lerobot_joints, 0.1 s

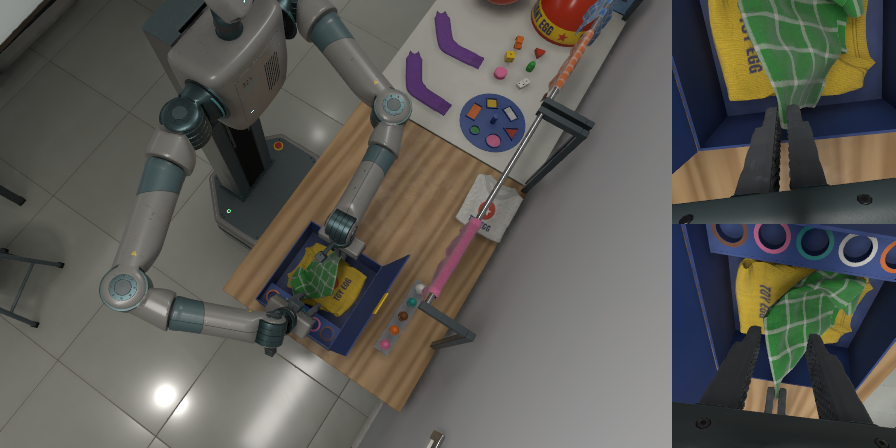R joints 90 74 -102 98 -64 65 -74, 552 -416 207, 6 49 -87, -100 3 -5, 45. L joints 84 -14 -94 71 82 -84 -4, 551 -235 174, 5 -1 -100, -100 0 -5, 8. Torso joints 777. Base. Camera 709 -545 1586, -15 26 -95, 84 55 1
{"right_j1.pos": 90.4, "right_j2.pos": 74.1, "right_j3.pos": -102.4, "right_j4.pos": 98.1, "right_j5.pos": -64.2, "right_j6.pos": 64.6, "right_j7.pos": -73.8, "right_grip.pos": 35, "left_j1.pos": 83.6, "left_j2.pos": -14.2, "left_j3.pos": -94.4, "left_j4.pos": 71.0, "left_j5.pos": 81.8, "left_j6.pos": -84.3, "left_j7.pos": -4.1, "left_grip.pos": 6, "t1.pos": 777.3, "forward.pos": 0.0, "left.pos": 0.0, "turn_left.pos": 0.0}

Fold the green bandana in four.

{"right_j1.pos": 89.7, "right_j2.pos": 75.3, "right_j3.pos": -100.4, "right_j4.pos": 95.3, "right_j5.pos": -56.0, "right_j6.pos": 68.8, "right_j7.pos": -79.6, "right_grip.pos": 35, "left_j1.pos": 86.5, "left_j2.pos": -15.0, "left_j3.pos": -91.4, "left_j4.pos": 70.2, "left_j5.pos": 86.2, "left_j6.pos": -89.8, "left_j7.pos": -4.7, "left_grip.pos": 3, "t1.pos": 777.3, "forward.pos": 0.0, "left.pos": 0.1, "turn_left.pos": 0.0}
